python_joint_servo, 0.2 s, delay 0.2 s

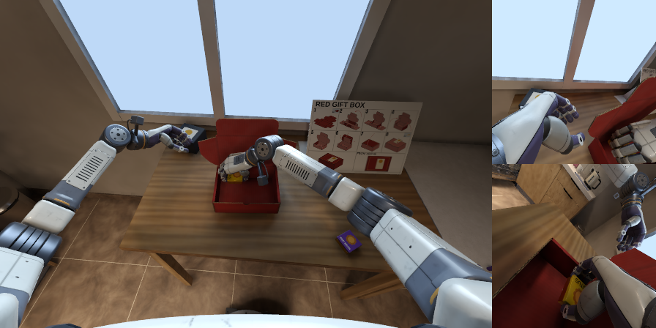R joints 50 14 -63 69 73 -54 -54, 583 43 81, 17 4 -98, 2 100 5, 52, tips 15 13 124, 21 80 126, 4 80 125, -12 80 122, -27 77 109. L joints 37 40 -33 73 93 -49 10, 654 217 188, -6 -76 -64, -100 8 0, 28, tips 15 -25 125, 21 -69 125, 4 -68 125, -12 -69 122, -28 -71 109. Torso joints 842. Base. Head 0 50. Camera 127 1 709, 64 0 -77, 0 -100 0
right.servo_j([0.866, 0.247, -1.098, 1.210, 1.274, -0.949, -0.943])
right.gripper.move(0.052)
right.move_thumb(0.015, 0.013, 0.124)
right.move_index(0.021, 0.080, 0.126)
right.move_middle(0.004, 0.080, 0.125)
right.move_ring(-0.012, 0.080, 0.122)
right.move_little(-0.027, 0.077, 0.109)
left.servo_j([0.653, 0.697, -0.571, 1.277, 1.625, -0.861, 0.168])
left.gripper.move(0.028)
left.move_thumb(0.015, -0.025, 0.125)
left.move_index(0.021, -0.069, 0.125)
left.move_middle(0.004, -0.068, 0.125)
left.move_ring(-0.012, -0.069, 0.122)
left.move_little(-0.028, -0.071, 0.109)
torso.move(0.842)
base.move(0.000, 0.000, 0.000)
head.move(0.000, 0.872)

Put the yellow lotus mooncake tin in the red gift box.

right.servo_j([0.816, 0.182, -1.089, 1.031, 1.311, -0.875, -1.114])
right.gripper.move(0.037)
right.move_thumb(0.015, 0.034, 0.120)
right.move_index(0.021, 0.068, 0.124)
right.move_middle(0.005, 0.074, 0.124)
right.move_ring(-0.013, 0.077, 0.122)
left.move_thumb(0.015, -0.025, 0.124)
left.move_little(-0.028, -0.072, 0.109)
